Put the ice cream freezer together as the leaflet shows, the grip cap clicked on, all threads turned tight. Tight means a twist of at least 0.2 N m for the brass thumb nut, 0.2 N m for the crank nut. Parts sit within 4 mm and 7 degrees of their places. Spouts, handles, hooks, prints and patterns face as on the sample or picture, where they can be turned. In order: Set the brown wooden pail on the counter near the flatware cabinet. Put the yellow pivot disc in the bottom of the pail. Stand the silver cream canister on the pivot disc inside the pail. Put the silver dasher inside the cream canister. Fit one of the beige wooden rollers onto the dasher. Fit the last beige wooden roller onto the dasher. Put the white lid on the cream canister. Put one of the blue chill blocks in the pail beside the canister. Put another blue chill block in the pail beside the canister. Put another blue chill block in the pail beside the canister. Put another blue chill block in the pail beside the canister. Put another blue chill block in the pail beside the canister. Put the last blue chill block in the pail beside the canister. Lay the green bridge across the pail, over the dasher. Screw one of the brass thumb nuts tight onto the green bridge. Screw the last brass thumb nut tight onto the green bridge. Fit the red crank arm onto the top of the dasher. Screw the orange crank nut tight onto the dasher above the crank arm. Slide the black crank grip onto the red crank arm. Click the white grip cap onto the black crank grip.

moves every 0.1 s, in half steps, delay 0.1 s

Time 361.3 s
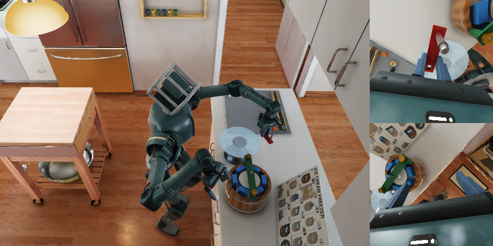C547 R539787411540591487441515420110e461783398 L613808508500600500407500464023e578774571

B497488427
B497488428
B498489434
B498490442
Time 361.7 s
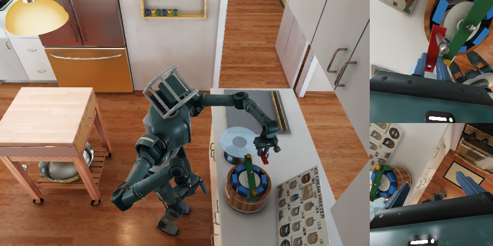C547 R509787396536591479426515435110e430783400 L601808474500600501401500484023e581774544

B498493453
B499495466
B500497482
hold
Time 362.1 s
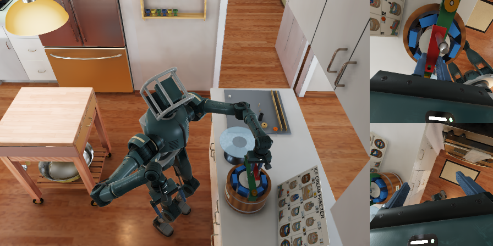C547 R486787390533591474417515446110e409783405 L590808453500600501400500499023e580774525

hold
hold
hold
hold
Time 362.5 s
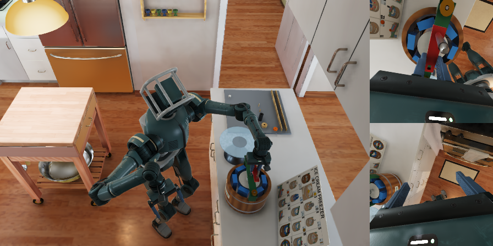C547 R486786389533591473416515447110e408783405 L589808452500600500400500500023e580774524

hold
hold
L496498495
L491500491500502500500
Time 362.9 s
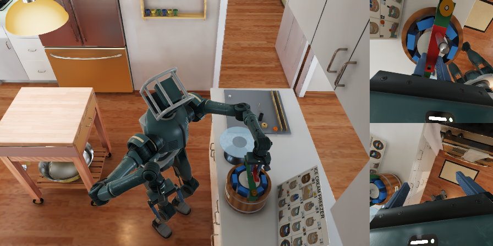C547 R485787389533591473416515447110e408783405 L589808452500600500400500500023e580774524

L491510491497504501500
L493520492
L496516495
hold
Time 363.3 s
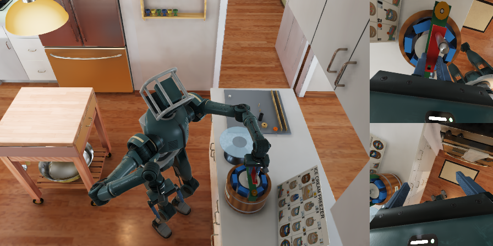C547 R485787389533591473416515447110e408783405 L587811450500600499400500502023e580775523

L500500500
hold
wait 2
L500508500500502500500
L500518500501502498500
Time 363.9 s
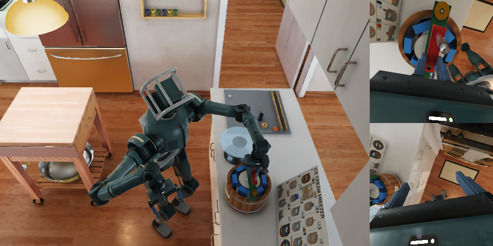C547 R485787389533591473416515447110e408783405 L587811450500600499400500502023e580775523

L500522500501502498500
L500522500
L500522500
L499520502
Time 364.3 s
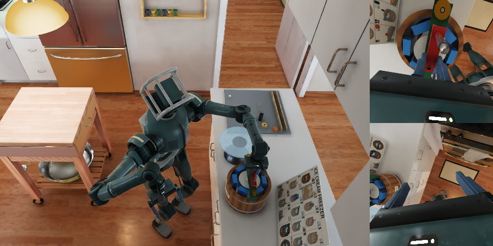C547 R485787389533591473416515447110e408783405 L587816450500600500400500503023e581777523

L500516500
L500514500
L500510500
hold
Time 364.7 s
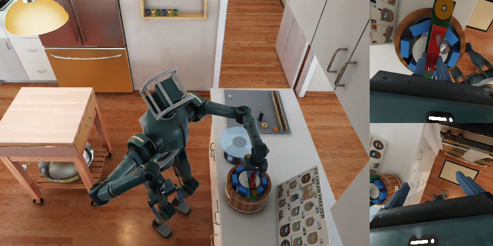C547 R485787389533591473416515447110e408783405 L587819450500600500400500503023e581780524

hold
L500500500500500500513
hold
hold
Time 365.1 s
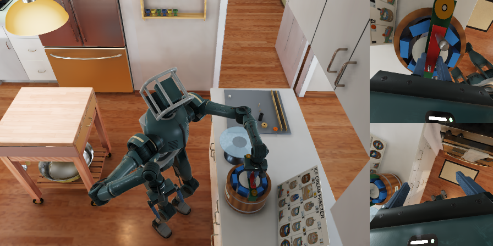C547 R485787389533591473416515447110e408783405 L587820450500600500400500503029e582780524

hold
hold
hold
L501484503
L504464509500498500500
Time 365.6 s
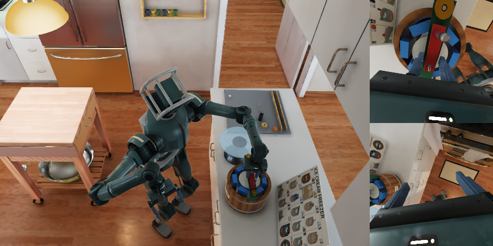C547 R485787389533591473416515447110e408783405 L587820450500600500400500503036e582780524

L518444530500490500500
L531438556500482500500e514466546
L545458581500474500500e524476572
L551486594500468500500e532496588
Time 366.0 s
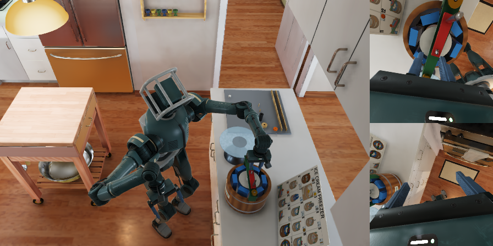C547 R485787389533591473416515447110e408783405 L592808459501600500400501494036e583775529

L554508598500468500500e532510592
L554518598500468500500e527516592
L554530598500468500500e521522591
L553534595499468502508e516524588
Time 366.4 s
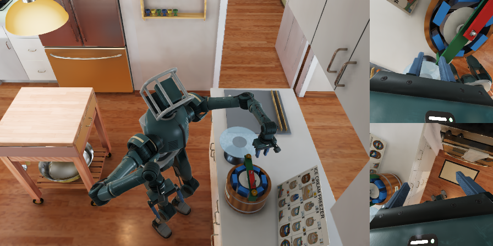C547 R485787389533591473416515447110e408783405 L604810480501600499405501470036e589776549

L553538595501468503500e510526585
L551540594502470501500e503524582
L550544593500470500500
L550546593500470500500
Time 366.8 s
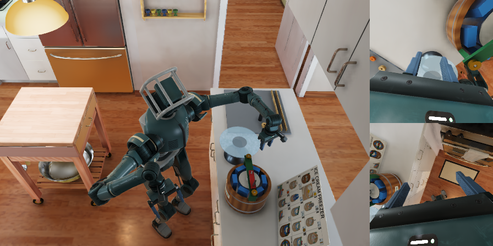C547 R485787389533591473416515447110e408782405 L615819500500600499414500449044e592781567

L551546594500470500500
L550546593500470500500
L549548590500470500500
L549548590502470501500
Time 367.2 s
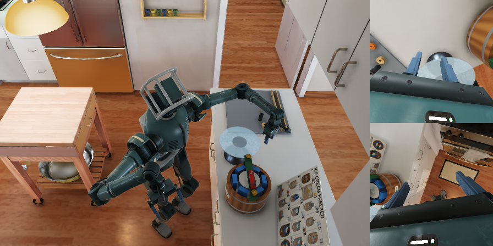C547 R485787389533591473416515447110e408783405 L626829520500600498428499431044e590788583

L550548591503470499500e483514548
Re503502499 L549548590501472498500
L550548591500470500500e484514537
Re503504499 L549550590500470500500
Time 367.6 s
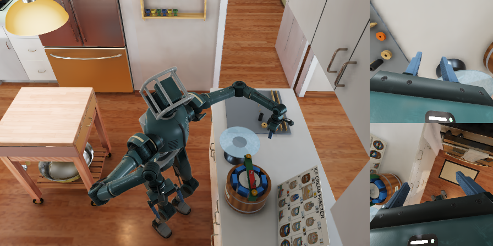C547 R485787389533591473416515447110e408782405 L637840539500600499445499417044e586792594

L550548589500470500500e488508523
L548552592500470500500
L549548590500472500500
L547554589501472498500
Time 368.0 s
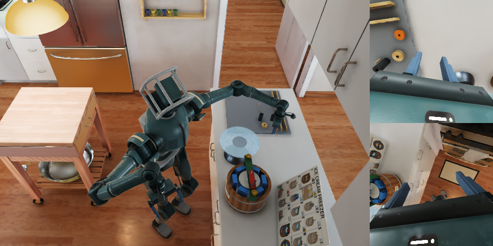C547 R485786389533591473416515447110e408782405 L648850559500600498465498406044e584794599

L546554582501472498500
L542554578500474500500
L531544556500482500500
L519532533501490498500
